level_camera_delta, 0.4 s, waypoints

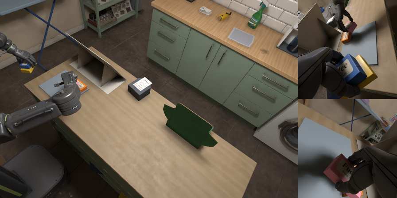R -397 997 784, 0 100 -1, -37 1 93, 46, tips 14 14 104, 17 74 107, 3 71 106, -11 70 102, -23 70 93. L -679 942 884, 0 100 0, -100 0 4, 50, tips 12 -7 105, 18 -70 105, 3 -71 106, -10 -71 102, -23 -66 92. Base. Camera 1918, 9 81 58, 99 -12 0

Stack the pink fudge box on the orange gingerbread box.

R520495535501576499485t497515497i500499500m501487498r501499500l499505498 L500500500500500500485t500481498i500511499m500506499r500503500l500500500 B500500500
